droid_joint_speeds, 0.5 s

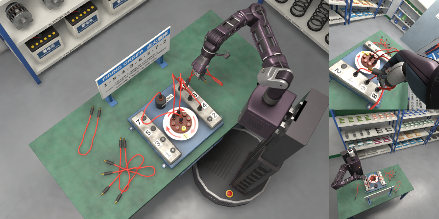R joints 100 44 -79 122 110 -64 4, 364 -7 294, -12 3 -99, 21 98 0, 3, tips 13 29 104, 13 50 105, 6 38 53, -8 35 47, -18 35 43. Torso joints 653. Base. Camera 90 722 1744, 20 -32 -93, -82 -57 1

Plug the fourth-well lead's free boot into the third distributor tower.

[-0.01, 0.00, 0.00, 0.00, -0.01, 0.00, 0.00, 1.00, 0.000, 0.000, 0.000, 0.000, 0.000, 0.000, 0.000, 0.000, 0.000, 0.000, 0.000, 0.000, 0.000, 0.000, 0.000, 0.000, 0.000, 0.000, 0.000]
